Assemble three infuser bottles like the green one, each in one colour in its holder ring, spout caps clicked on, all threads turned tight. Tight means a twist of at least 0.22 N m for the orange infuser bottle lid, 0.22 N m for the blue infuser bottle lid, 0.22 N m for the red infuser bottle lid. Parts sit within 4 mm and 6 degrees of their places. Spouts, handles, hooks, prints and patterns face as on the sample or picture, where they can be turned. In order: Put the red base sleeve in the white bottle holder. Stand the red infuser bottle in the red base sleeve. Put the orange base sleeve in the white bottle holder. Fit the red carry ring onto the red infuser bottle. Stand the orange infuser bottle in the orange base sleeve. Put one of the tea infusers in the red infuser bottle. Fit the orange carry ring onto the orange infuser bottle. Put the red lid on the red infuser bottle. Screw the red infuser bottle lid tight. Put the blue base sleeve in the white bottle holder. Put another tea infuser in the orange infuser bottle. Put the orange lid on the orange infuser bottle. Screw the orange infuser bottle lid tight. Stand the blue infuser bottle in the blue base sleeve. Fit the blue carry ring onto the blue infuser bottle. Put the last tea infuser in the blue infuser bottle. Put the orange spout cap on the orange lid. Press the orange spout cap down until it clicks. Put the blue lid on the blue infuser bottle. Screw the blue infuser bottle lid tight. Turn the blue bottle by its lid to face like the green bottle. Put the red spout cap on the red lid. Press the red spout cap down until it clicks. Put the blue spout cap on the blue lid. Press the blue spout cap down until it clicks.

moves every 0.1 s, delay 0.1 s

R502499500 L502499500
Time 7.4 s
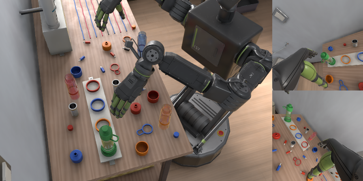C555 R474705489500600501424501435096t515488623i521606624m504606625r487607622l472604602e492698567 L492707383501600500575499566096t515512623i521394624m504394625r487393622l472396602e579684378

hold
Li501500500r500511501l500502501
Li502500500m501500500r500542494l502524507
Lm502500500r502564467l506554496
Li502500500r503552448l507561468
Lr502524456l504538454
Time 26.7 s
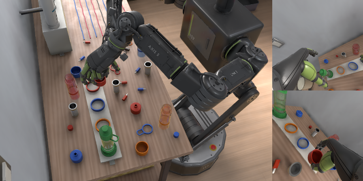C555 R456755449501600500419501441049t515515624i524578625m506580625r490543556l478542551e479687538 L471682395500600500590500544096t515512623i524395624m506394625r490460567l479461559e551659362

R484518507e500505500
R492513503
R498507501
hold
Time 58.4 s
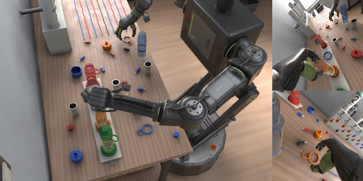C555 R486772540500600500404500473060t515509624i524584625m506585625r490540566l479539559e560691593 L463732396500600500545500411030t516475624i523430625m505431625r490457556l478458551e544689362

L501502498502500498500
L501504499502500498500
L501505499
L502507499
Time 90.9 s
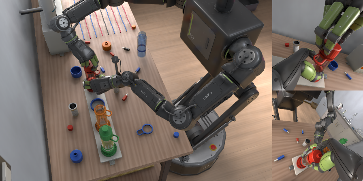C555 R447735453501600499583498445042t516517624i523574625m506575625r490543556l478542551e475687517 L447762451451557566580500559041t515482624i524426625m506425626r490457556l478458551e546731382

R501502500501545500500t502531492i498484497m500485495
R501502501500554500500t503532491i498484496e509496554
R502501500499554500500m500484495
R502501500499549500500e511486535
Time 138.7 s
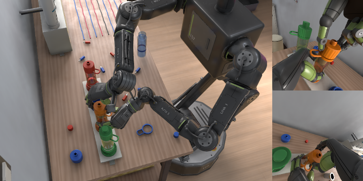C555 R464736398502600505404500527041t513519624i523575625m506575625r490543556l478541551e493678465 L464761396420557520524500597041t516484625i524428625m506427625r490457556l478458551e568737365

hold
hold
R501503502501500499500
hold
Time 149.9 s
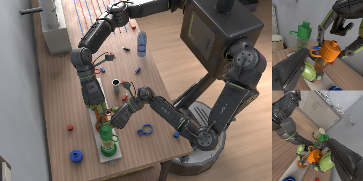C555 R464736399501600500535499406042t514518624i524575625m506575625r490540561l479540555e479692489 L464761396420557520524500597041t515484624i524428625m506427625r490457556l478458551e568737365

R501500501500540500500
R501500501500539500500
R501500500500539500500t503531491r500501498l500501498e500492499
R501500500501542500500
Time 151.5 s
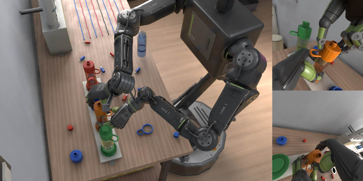C555 R464737398502600500410501543041t513518624i524574625m506575625r490543556l478542551e493685464 L464761396420557520524500597041t515484624i524429625m506427625r490457556l478458551e568737365

hold
R501500501500502499500t507531491
hold
hold
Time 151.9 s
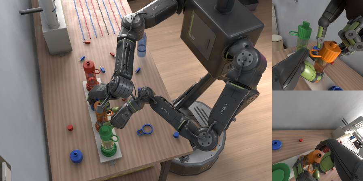C555 R464737398502600500417501556041t512518624i524574625m506575625r490543556l478542551e497686460 L464761396420557520525500597041t515484624i524429625m506427625r490457556l478458551e568737365

hold
R501499502500498500500t503516497i499492499m500492498
R501498502500495500500t499500500i500499500m500499500
R501497502500494499500t500498500i500502500m500502500e496494504
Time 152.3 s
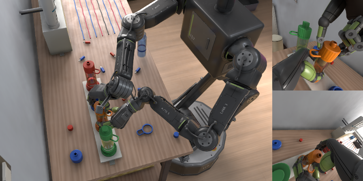C555 R464737398502600500416501555042t513518624i524574625m506575625r490543556l478542551e497686460 L464761396420557520525500597041t515484624i524429625m506427625r490457556l478458551e568737365

R501496501500492499500t499497500i500504500m500504500
R500496501500477500500t500494500i500507500m500507500r500499502l500499501
R500497501499462500500t501495500i499506500r500496504l500498505
R500498503499456500500t501498500i500503500m500502500r500499505l500499504
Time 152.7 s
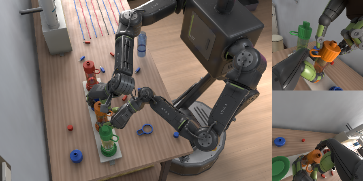C555 R464736398502600501407501537050t513514624i524579626m506580625r490543556l478541551e492684465 L464761396420557520524500597041t515484624i524429625m506427625r490457556l478458551e568737365

R501498502500455500500t501501500m500499500r500499503l501498504
R501498501500454500500i500499500r500501505l501499504e481499540
R501498501500457499500t501501500l501499504
R501498502499474500500l500501503
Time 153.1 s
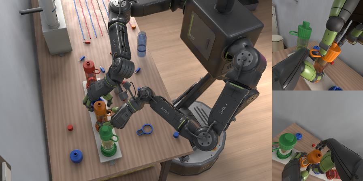C555 R464735398501600500405501470054t514512624i524582626m506581625r490541561l479539556e482683483 L464761396420557520524500597041t515484624i524429625m506427625r490457556l478458551e568737365

R501499501499491500500r500500502l500500502
Rl500500501
Rr500499501
Rr500499501
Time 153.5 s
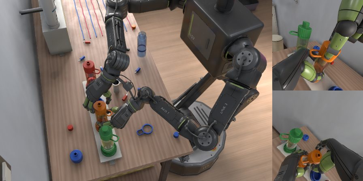C555 R464735399501600500415501448054t515512624i524581626m506581625r490541565l478539560e480683488 L464761396420557520524500597041t515484624i524429625m506427625r490457556l478458551e568737365

hold
Rt500505500i500495500m500495500
R501501501
R501501501500501500500t500505500i500495500m500495500
R501501501t500504500i500494500m500499500
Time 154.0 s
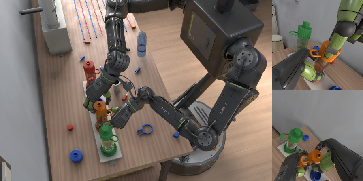C555 R464735399501600500414501448047t515516624i524578626m506578625r490540566l478539560e480684488 L464761396420557520524500597041t515484624i524429625m506427625r490457556l478458551e568737365

R501501501500502500500t500499500i500497500
R501501502500503500500t501511499i499495499m500494499r500500499l500500499
R501501502500504500500t502523496i499490498m500488497r500500497l501500497
R500502501500507500500t503532491i498485496m499484495
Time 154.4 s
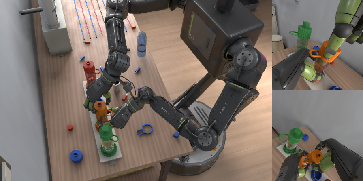C555 R464736398501600500413501451044t515516624i524575626m506577625r490540566l478539559e480684488 L464761396420557520524500597041t515484624i524429625m506427625r490457556l478458551e568737365

R500502501500511500500r500500497l501501497e504497490
R501501502500514500500t504531491i498483496m499482494r500500497l501501497
R501501502501517500500m500482495
R500501502501518500500t507531492i498484497r500500497l500500498
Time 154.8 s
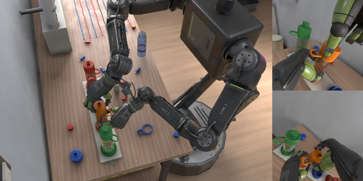C555 R464736398501600499407501464041t512519624i524574625m506576625r490540562l479540556e481683484 L464761396420557520524500597041t515484624i524429625m506427625r490457556l478458551e567738365

R500501502500515500500t508531491r500500497l500500498
R501501502500511499500
R501501502500508499500t510532491r500501498l500501498
R500501502500507500500
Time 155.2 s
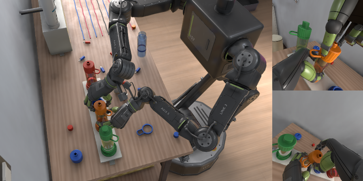C555 R464736398501600500401501484041t511519624i525573625m507576625r491540559l479540553e483683479 L464761396420557520525500597041t514484624i524429625m506427625r490457556l478458551e568738365

R501501502501507500500
R501501502501507500500t511532491r499501499l500501499 Lt504475495
R501502502500507500500
R501499501500499500500 L500499501500500500500
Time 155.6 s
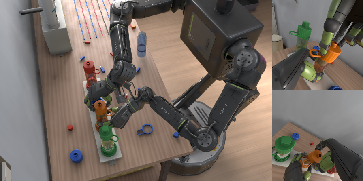C555 R464736398501600500400501492041t511519624i525573625m508576625r490541557l479541552e485683477 L464761396420557520525500597041t514484624i524429625m506427626r490457556l478458551e568738365

Rt513532490m498482494r500501499
hold
hold
L501499501
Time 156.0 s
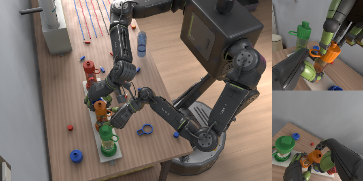C555 R464736398501600500400501490041t512519624i525573625m507576625r490542556l478542551e484683477 L464761396421557521526500597041t514484624i524429625m506427626r490457556l478458551e568738364

Rt512530492i497485497m498484496r500501499 Lt504481497i498510497m500510497
R500499501500498500500t512526493i497487497m498486496 Lt501494499i499503499m500503499
R500499501500494500500t512523495i497489498m499487497 L500500501t500501500i500499500m500499500
R499499501500492500500t511521495i498490498m499488497 Lt500503500i500497500m500497500
R499499502500492500500t506520496m500491497 L501501501t500505500i500495500m500496500
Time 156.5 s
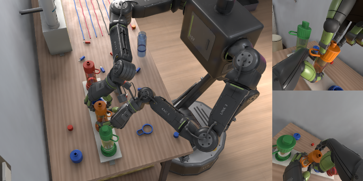C555 R464736398501600500401501485041t517518624i524574625m506575625r490543556l478542551e484683479 L464761396421557521526500597043t514484624i524427625m507425626r490457556l478458551e568738364

R500499501500492500500t501518496i499490498m500493498 Lt501510500i500487500m499489499r500502504l501502502
R501499501500491500500t497517497 Lt501506500i499489500m499491499l500501503
R501499501499487500500t495512498i499493499m500496499 L501499501t501502500i499494500m500495500r500502507l501502506
R500499501499484500500t495512498 Lr500500504l500500504
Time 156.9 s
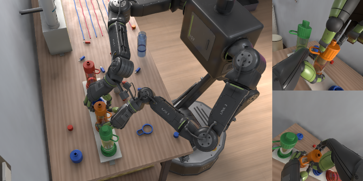C555 R464736398501600500404501472041t523518624i523575625m505574625r490543556l478542551e482684482 L464762396421557520525500597062t514493624i524416626m506416625r490459558l478460553e568738365

R500499501500489500500t496514498i500492499 Lm500501500r500500502l500500502
Rt498516497m501494498 Lr500500502l500500502
Rm501493498
Rt499516497 Lr500500502
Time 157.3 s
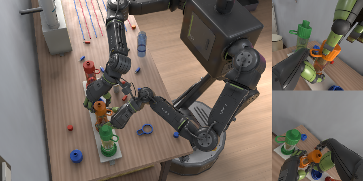C555 R464736398501600500410501457042t518517624i524575626m505575625r490543556l478542551e481684486 L464762396420557520525500597061t515491624i524415626m506416625r490459563l478460557e568738365

Lr500500502l501500501
R501499501500501500500
R500499501500507500500 Ll501500501
R499499501500512500500t499512499i499494499m500494499e504498491 Lr500501501
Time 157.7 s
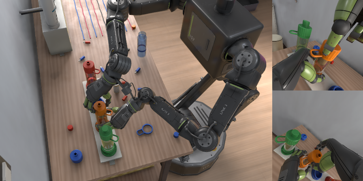C555 R464736398501600500409501458042t517518624i524575626m506575625r490543556l478542551e481684485 L464762396420557520525500597061t515491624i524415626m506416625r490459565l479460559e568738365

R499499501500509500500t500504500i500498500m500498500
R500500501t501499500i500501500m500501500
R500500502500501500500t501497500i500504500m500503500
R501499502t501495500i500506500m500505500
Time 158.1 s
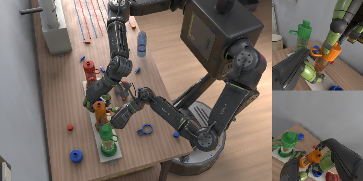C555 R463736398501600500405501469044t516516625i524575626m506576626r490543556l478542551e482684483 L464762396420557520525500597061t515491624i524415626m506416625r490460566l479460559e568738365

Rt500493500i500509500m500508500r500498504l500500503 L500499501
Rt499495500i500506500m500505500l500499503
Rt499498500i500503500r500498507l501498506
Rt499500500l500499503
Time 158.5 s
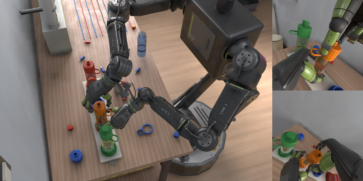C555 R463736398501600500405501469058t516510625i524584626m506583626r490541559l478541553e482684483 L464762396420557520525500597061t515491624i524415626m506416625r490460566l479460559e568738365

R500497501i500499500r500500504l500500503 L502498501
R500489501500498500500r500500502l500500502 L508494499
R501481502500495500500r500500502 L514489497500501500500
R504475509500491500500r500500502 L520485496500503499500
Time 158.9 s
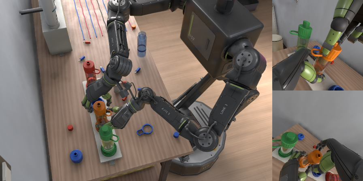C555 R463734398501600500405501468058t515510624i524583626m506583626r490541564l478540557e482683483 L465761396420557520525500597061t515491624i524415626m506416625r490460566l479460559e569738364

R508474517500487500500t500505500i500495500m500495500l501499502 L522483496499506498500
R511481529500484500500e490490537 L519486496498511496500
R515491538500482499500t500502500i499500500m500499500e489496548 L514489497497515494500
R516496543500482499500t500507499i499497499m500497499r500500499l500500499e491501552 L513491498497517493500
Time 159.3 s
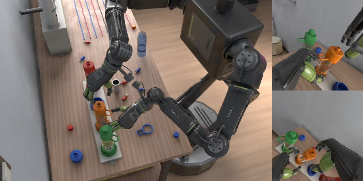C555 R466724405501600500413501451052t516513625i524580626m506580626r490541566l479539559e479678494 L474755394425560527534500594061t515491624i524415626m506416625r490460566l479460559e576734356

R517498543500481500500t500502499r500499500l500500499e495502551 L512492499497517493500
R518500543500481500500t500507499i500494499m500495499r500500498l500500498 L513494498496517494500e514475481
R518500543500481499500t499498500i501501500m500501500r500500501l500500501 L514493499496517494500e514473482
R517501542500481499500 L514493499496517494500
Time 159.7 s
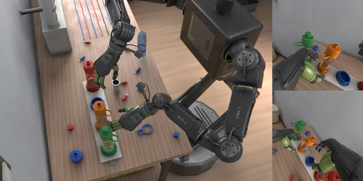C555 R473724424500600500430500429044t516517624i523576625m506577625r490540565l479539559e476679517 L480753394440569541557500582061t515491624i524415626m506416625r490460566l479460559e583723347

R517502542500481499500i500503501 L513495499495517495500
R517502543500481499500 L513495499494517495500
R517502543501481500500 L514495500494517495500
R517502542501481500500 L514496500494517496500
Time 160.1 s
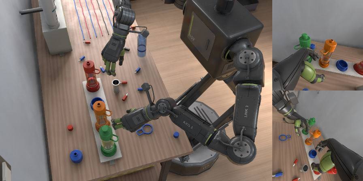C555 R480724442500600499453500412048t515515624i524579626m506579625r490540566l479539560e480682539 L486751393458576549576500565061t515491624i524415626m506416625r490460566l479460559e588713342

R517503542500481499500 L514496500494517496500
R517503542500482499500 L514497500494517496500
R517503542501482500500 L514498501493517497500
R517503541501481500500 L514499501493517498500
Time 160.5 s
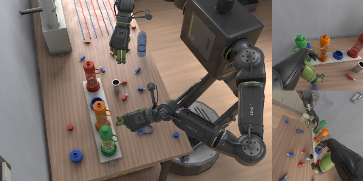C555 R488726461500600500480500402048t515515624i524579626m506579625r490540566l479539560e490685560 L493750394476583551590499544061t515491624i524415626m506416625r490460566l479460559e591706339

R517503541500480499500 L515500501493518498500
R517504542500481499500 L515501501493518498500
R516505542501481500500 L514502501493517499500e502489498
R517505541501481500500 L514503501492517499500
